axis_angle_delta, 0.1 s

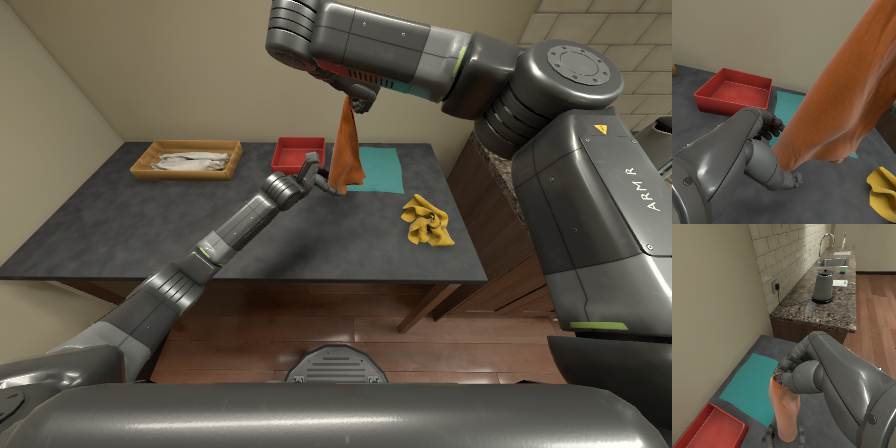R 590 -38 377, 66 7 -75, 10 -99 0, 0, tips 13 44 124, 21 48 125, 4 49 125, -13 47 122, -28 49 109. L 590 8 110, 23 -73 -64, -95 -31 0, 69, tips 15 -5 124, 21 -89 125, 4 -89 125, -13 -90 122, -28 -92 108. Base. Head 0 53. Camera 69 1 592, 60 0 -80, 0 -100 0

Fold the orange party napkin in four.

right position: 0.0 0.0 0.0; rotation: 0.80 -0.03 -0.60 0.1; gripper: 0.0; thumb: 0.7 3.4 -1.8; index: -0.3 -1.9 -1.0; middle: 0.1 -1.0 -0.6; ring: 0.0 0.1 0.0; little: 0.1 0.0 0.1
left position: 0.0 0.0 0.0; gripper: 5.9; thumb: 0.0 -0.6 0.0; index: 0.0 0.5 0.0; middle: 0.0 0.5 0.0; ring: 0.0 0.4 0.0; little: 0.0 0.4 0.1
base: 0.0 0.0 0.0
